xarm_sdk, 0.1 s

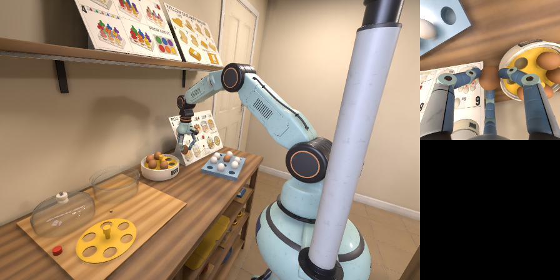R 595 -187 130, 1 -1 -100, 72 69 0, 37, tips 0 -27 147, 22 13 146, -23 13 146. Base. Camera 21 619 540, 43 -83 -34, -87 -49 8
arm.set_servo_cartesian([595.2, -187.0, 130.3, -180.0, 0.5, 134.0])
arm.set_gripper_position(219)
arm.move_thumb(0.0, -26.9, 146.7)
arm.move_index(22.0, 13.2, 146.0)
arm.move_middle(-22.6, 13.5, 146.3)
base.move(0.0, 0.0, 0.0)

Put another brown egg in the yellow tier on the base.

arm.set_servo_cartesian([634.6, -157.5, 126.5, -180.0, 0.4, 137.9])
arm.set_gripper_position(127)
arm.move_thumb(0.0, -17.0, 142.7)
arm.move_index(10.0, 6.2, 141.0)
arm.move_middle(-9.7, 4.9, 140.8)
base.move(0.0, -0.2, 0.0)
